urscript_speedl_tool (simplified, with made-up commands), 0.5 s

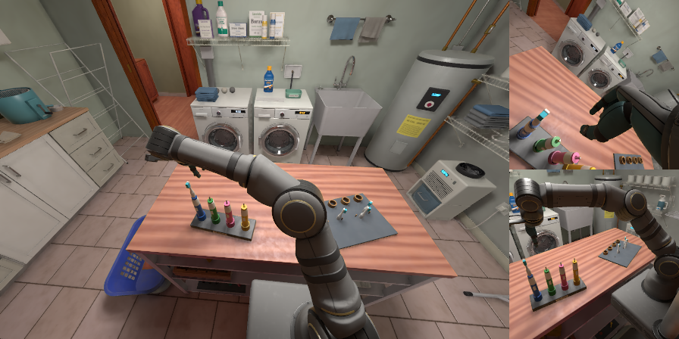R -184 404 420, 0 100 0, 23 0 97, 13, tips 12 22 104, 13 58 105, 6 36 62. Base. Camera 723, 0 68 73, 100 0 0

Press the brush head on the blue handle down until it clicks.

speedl(in_tool([0.080, -0.046, 0.047, 0.00, 0.00, 0.00]), a=5)
rq_move(215)
set_thumb([0.000, 0.000, 0.000])
set_index([0.000, 0.000, 0.000])
set_middle([0.000, 0.000, 0.000])
set_base([0.000, 0.000, 0.000])
